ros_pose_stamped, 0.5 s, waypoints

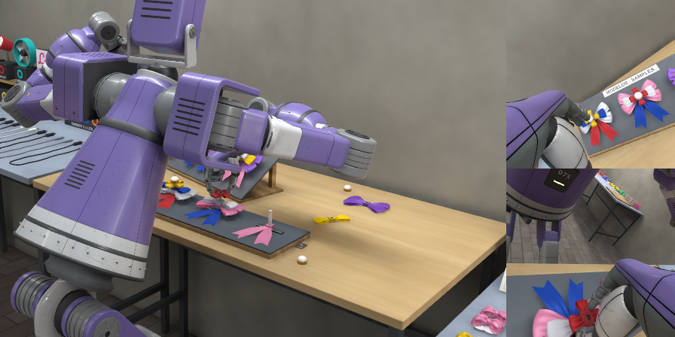R 306 1 75, 0 0 -100, -71 71 0, 14, tips 15 27 124, 15 67 126, 7 44 73, -10 41 64. L 388 381 249, 0 0 -100, -100 0 0, 96, tips 15 12 123, 21 -106 124, 4 -106 125, -13 -107 122. Base. Camera -947 -1074 690, 75 58 -32, 62 -78 3
right_pose: {position: {x: 0.3059, y: 0.0012, z: 0.0752}, orientation: {x: -0.383, y: 0.924, z: -0.001, w: 0.001}}
right_gripper: {position: 0.0138}
right_thumb: {thumb_x: 0.0152, thumb_y: 0.0266, thumb_z: 0.1244}
right_index: {index_x: 0.0151, index_y: 0.0668, index_z: 0.1255}
right_middle: {middle_x: 0.0067, middle_y: 0.0440, middle_z: 0.0729}
right_ring: {ring_x: -0.0100, ring_y: 0.0406, ring_z: 0.0643}
left_pose: {position: {x: 0.3876, y: 0.3808, z: 0.2493}, orientation: {x: 0.707, y: -0.707, z: 0.000, w: 0.000}}
left_gripper: {position: 0.0960}
left_thumb: {thumb_x: 0.0150, thumb_y: 0.0120, thumb_z: 0.1231}
left_index: {index_x: 0.0211, index_y: -0.1057, index_z: 0.1242}
left_middle: {middle_x: 0.0040, middle_y: -0.1062, middle_z: 0.1253}
left_ring: {ring_x: -0.0126, ring_y: -0.1069, ring_z: 0.1215}
base: {forward: 0.0000, left: 0.0000, turn_left: 0.000}

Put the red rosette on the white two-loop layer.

right_pose: {position: {x: 0.3059, y: 0.0012, z: 0.0652}, orientation: {x: -0.381, y: 0.925, z: 0.000, w: 0.000}}
right_gripper: {position: 0.0140}
right_thumb: {thumb_x: 0.0151, thumb_y: 0.0256, thumb_z: 0.1244}
right_index: {index_x: 0.0150, index_y: 0.0679, index_z: 0.1256}
right_middle: {middle_x: 0.0066, middle_y: 0.0440, middle_z: 0.0732}
right_ring: {ring_x: -0.0100, ring_y: 0.0406, ring_z: 0.0649}
left_pose: {position: {x: 0.3875, y: 0.3808, z: 0.2493}, orientation: {x: 0.707, y: -0.707, z: 0.000, w: 0.000}}
base: {forward: -0.0002, left: 0.0000, turn_left: 0.000}
